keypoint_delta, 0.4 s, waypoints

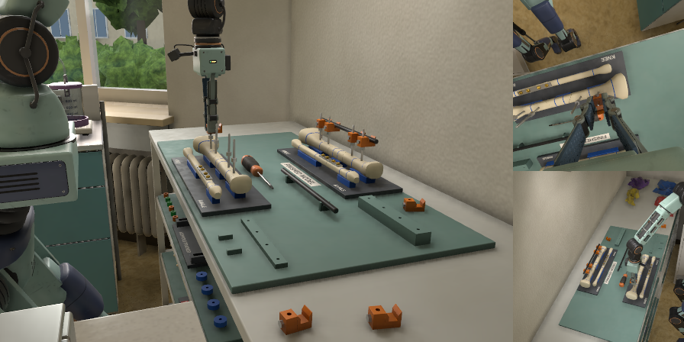R -114 226 1144, 1 100 0, -31 0 95, 17. Base. Camera 357, 0 29 96, 100 0 0

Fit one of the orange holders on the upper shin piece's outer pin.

R501505500496500507500500493 B500500500
